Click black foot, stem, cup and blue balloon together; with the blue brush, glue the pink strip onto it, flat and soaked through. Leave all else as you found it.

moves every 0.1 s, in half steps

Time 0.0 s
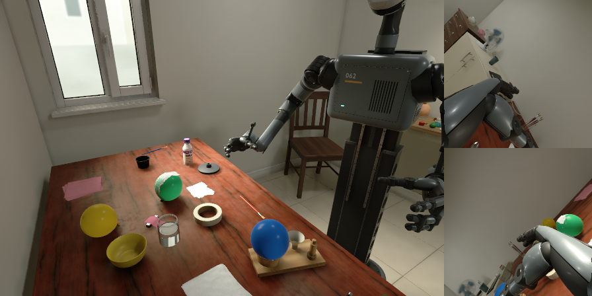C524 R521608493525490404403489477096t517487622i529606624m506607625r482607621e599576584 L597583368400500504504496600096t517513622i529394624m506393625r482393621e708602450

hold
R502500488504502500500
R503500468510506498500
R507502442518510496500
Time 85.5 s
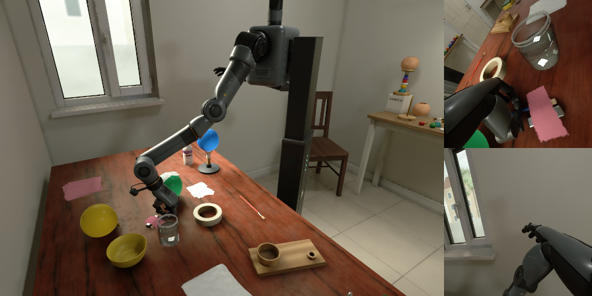C524 R492564692417556491467465588096t517464607i532630606m506631607r480631604e618569638 L442664453480597512404478515000t517463607i524448608m506455564r486457557e491569496

L498490502488502500500
L506484498494508498500
L510482494496512498500
L510482494498512498500
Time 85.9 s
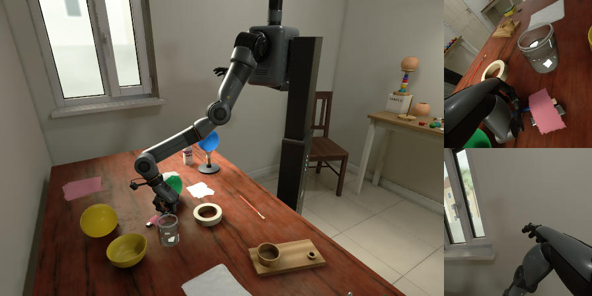C524 R492564692417556491467465588096t517464607i532630606m506631607r480631604e618569638 L442661453481598506404480521000t517463607i524448609m506455564r486457557e496573498

L508480494500512498500
L508478496500512498500
L508476496498512498500
L506478494498510498500
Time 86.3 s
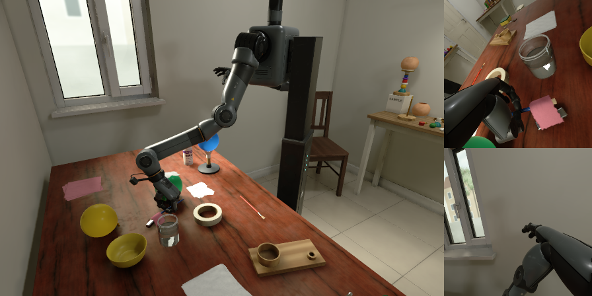C524 R492564692417556491467465588096t517464607i532630606m506631607r480631604e618569638 L444657452483598507406482530000t517463607i524448609m506455564r486457557e502575497

L504486498
L502496500500502500500
hold
hold
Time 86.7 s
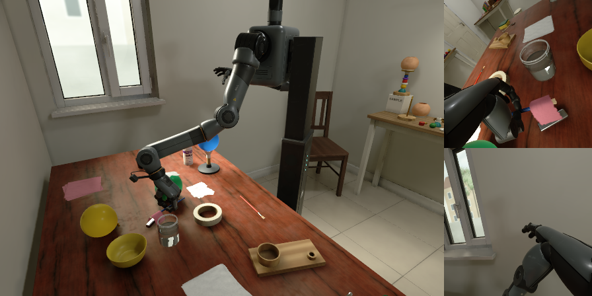C524 R492564692417556491467465588096t517464607i532630606m506631607r480631604e618569638 L444655452484598507407482532000t517463607i524448609m506455564r486457557e504576497

hold
hold
L498486498500510498500e508498490
L494472496498520498500
L490456494498532498500
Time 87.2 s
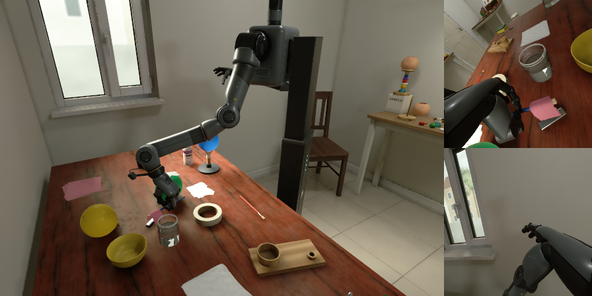C524 R492564692417556491467465588096t517464607i532630606m506631607r480631604e618569638 L444652451485599508409483539000t517463607i524448609m506455564r486457557e505575496

L490446496498542496500
L486442498496546496500
L484446504496546496500
L484448506496544498500
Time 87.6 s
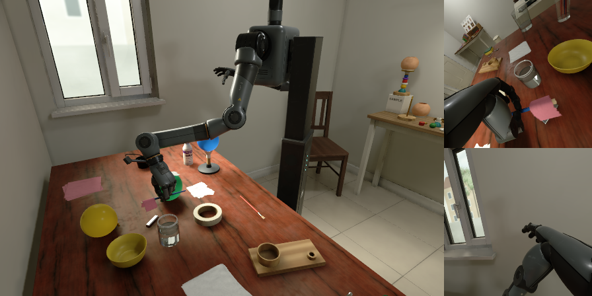C524 R492564692417556491467465588096t517464607i532630606m506631607r480631604e618569638 L441640451490599509427487567000t517463607i524448609m506455564r486457557e512576493

L482450510496544498500
L482452514496544498500
L482454516494546498500e527494473
L482456520494546500500e527492471
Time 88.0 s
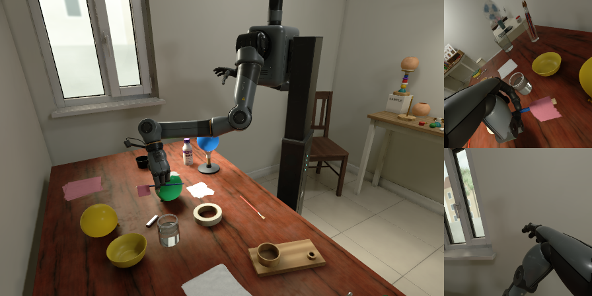C524 R492564692417556491467465588096t517464607i532630606m506631607r480631604e618569638 L438629454495600507454491588000t517463607i524448609m506455564r486457557e518575488

L483458524496544500500e523492476
L481460526496544500500e522490478
L481462528496544500500
L481464532496546502500
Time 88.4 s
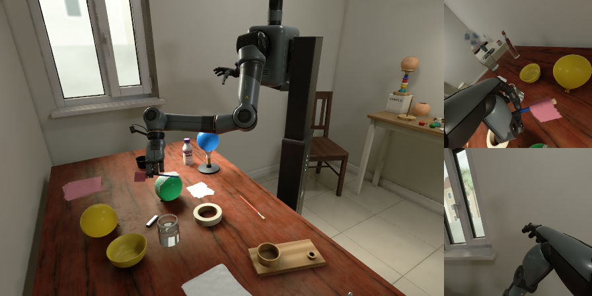C524 R492564692417556491467465588096t517464607i532630606m506631607r480631604e618569638 L434620460497600505486495599000t517463607i524448609m506455564r486457557e522573483

L483466534496546502500
L485466536496546502500
L485468538496544502500
L483470540498544502500e513482472
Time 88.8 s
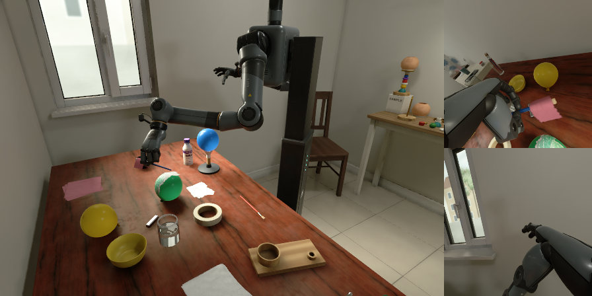C524 R492564692417556491467465588096t517464607i532630606m506631607r480631604e618569638 L430613468497600503521498598000t517463607i524447609m506455564r486457557e527571478

L483472542500546502500
L485474544500546500500
L487476546500544500500
L487476548500544500500
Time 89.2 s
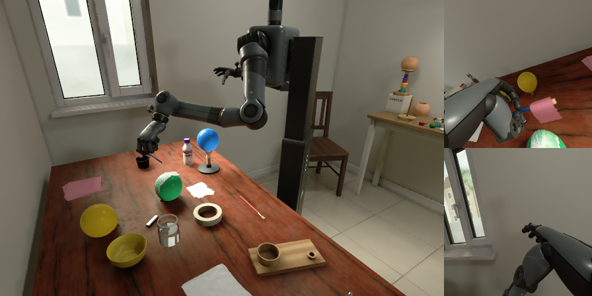C524 R492564692417556491467465588096t517464607i532630606m506631607r480631604e618569638 L427607478498600503553499585000t517463607i524447609m506455564r486457557e529567473

L487478548502546500500
L489480550502546500500e501478474
L491482550500544500500
L493482552500546500500
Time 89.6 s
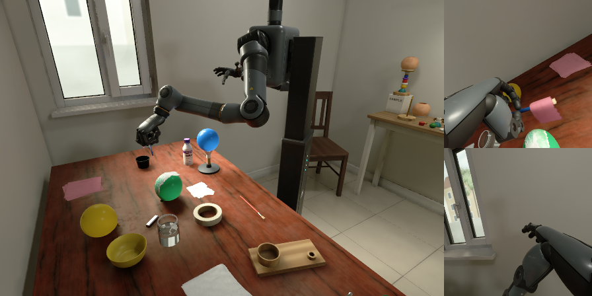C524 R492564692417556491467465588096t517464607i532630606m506631607r480631604e618569638 L424603489499600503579499562000t517463607i524447609m506455564r486457557e529563468

L495484554502546500500
L497486554502544500500
L497486554502546500500
L499486554502546500500
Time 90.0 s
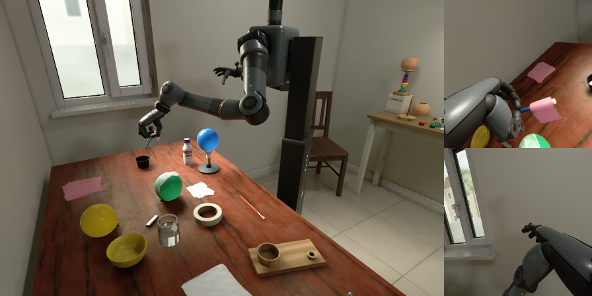C524 R492564692417556491467465588096t517464607i532630606m506631607r480631604e618569638 L424599501501600504595498531000t517463607i524447609m506455564r486457557e527559464

L501488554500546500500e488476478
L505490554500546502500e486474478
L507492554502544500500
L509492554502544500500
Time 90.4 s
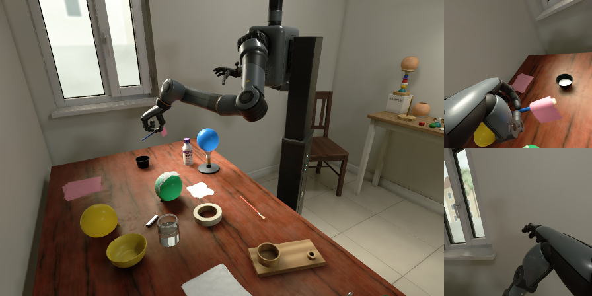C524 R492564692417556491467465588096t517464607i532630606m506631607r480631604e618569638 L425597513501600503600499496000t517463607i524447609m506455564r486457557e524554460

L511492556500546500500
L515494554500546500500
L517494554502546500500
L521496552502544500500
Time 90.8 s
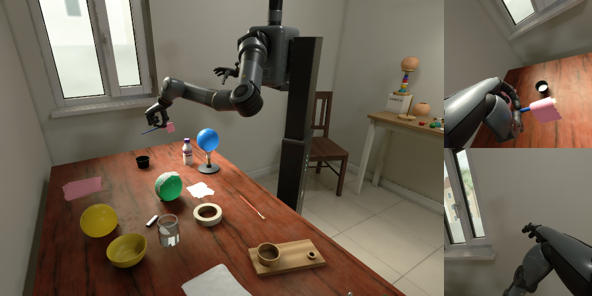C524 R492564692417556491467465588096t517464607i532630606m506631607r480631604e618569638 L428596525502600503593499462000t517463607i524447609m506455564r486457557e520549457

L525496551502546500500
L527496551500546500500
L529498549500544498500
L535500547500544498500
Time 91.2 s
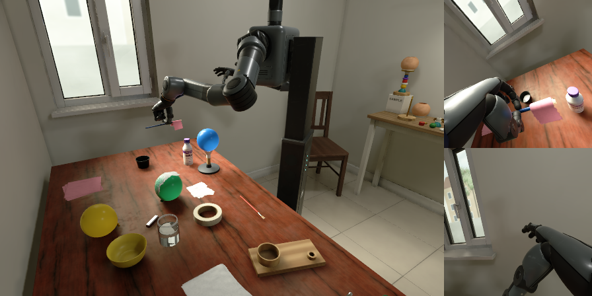C524 R492564692417556491467465588096t517464607i532630606m506631607r480631604e618569638 L434595536503600501574498433000t517463607i524447609m506455564r486457557e514544455

L539500545502546500500
L541498543502546500500
L545500543500546500500
L551502541500546500500
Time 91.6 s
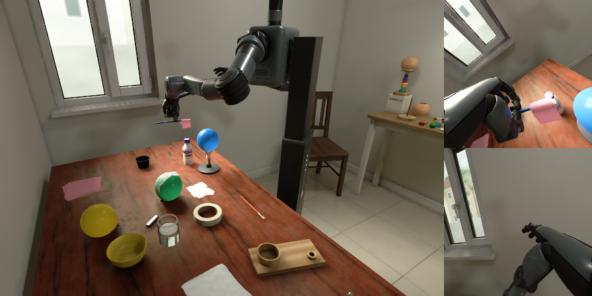C524 R492564692417556491467465588096t517464607i532630606m506631607r480631604e618569638 L443595546503600500546499411000t517463607i524447609m506455564r486457557e508538454

L555502539500544498500
L559502535500544498500
L563502533502546498500
L567504529502544500500
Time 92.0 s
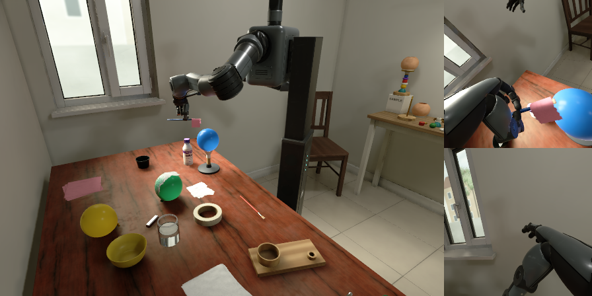C524 R492564692417556491467465588096t517464607i532630606m506631607r480631604e618569638 L456596553504600499513499401000t517463607i524447609m506455564r486457557e502535455

L567504527500542500500
L554502519500534498500
L538502513500524498500
L520502508
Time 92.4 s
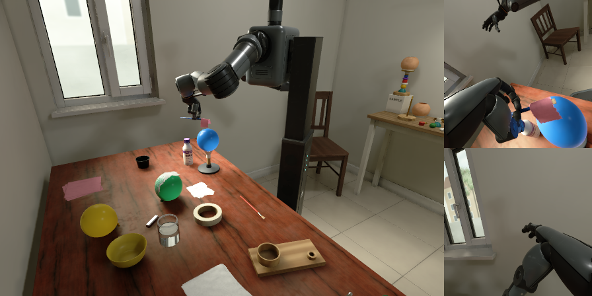C524 R492564692417556491467465588096t517464607i532630606m506631607r480631604e618569638 L468597558503600498488499401000t517463607i524447609m506455564r486457557e499534456

hold
hold
hold
hold
hold
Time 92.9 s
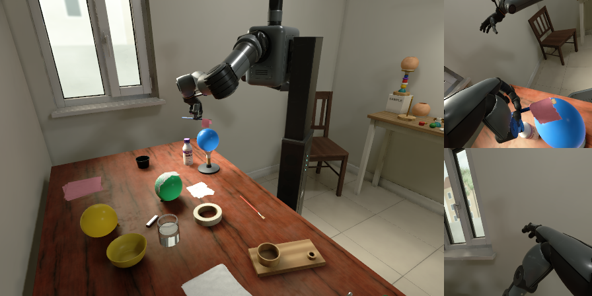C524 R492564692417556491467465588096t517464607i532630606m506631607r480631604e618569638 L469597558504600498487499401000t517463607i524447609m506455564r486457557e499535456

L504508498
L508518496500502500500
L508520496
L506518496
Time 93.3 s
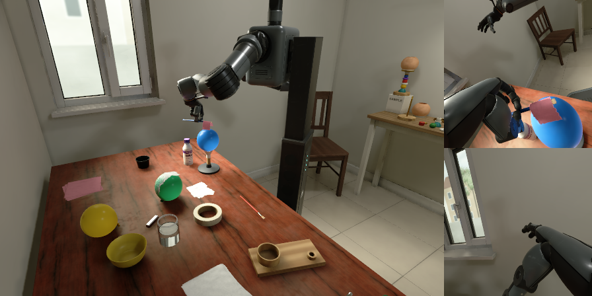C524 R492564692417556491467465588096t517464607i532630606m506631607r480631604e618569638 L470600558504600498486499401000t517463607i524447609m506455564r486457557e500535456

L502516498
L500516500
L500516500
L500516500
